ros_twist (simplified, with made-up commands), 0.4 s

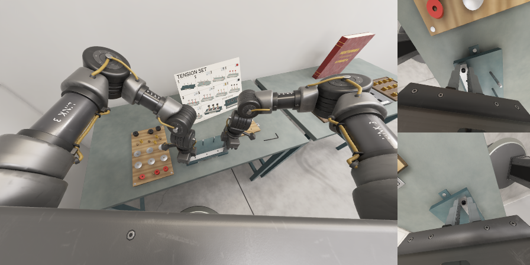R 467 -125 42, -4 13 -99, -100 -6 4, 18. L 401 63 41, 5 -2 -100, 98 -18 6, 17. Base. Camera 123 2 647, 59 2 -81, 3 -100 0

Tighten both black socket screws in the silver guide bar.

right_twist: {linear: {x: 0.005, y: 0.004, z: 0.000}, angular: {x: 0.06, y: 0.08, z: 2.20}}
right_gripper: {position: 0.018}
left_twist: {linear: {x: -0.001, y: -0.002, z: 0.001}, angular: {x: 0.00, y: -0.03, z: 2.17}}
left_gripper: {position: 0.017}
cmd_vel: {linear: {x: 0.000, y: 0.000}, angular: {z: 0.000}}
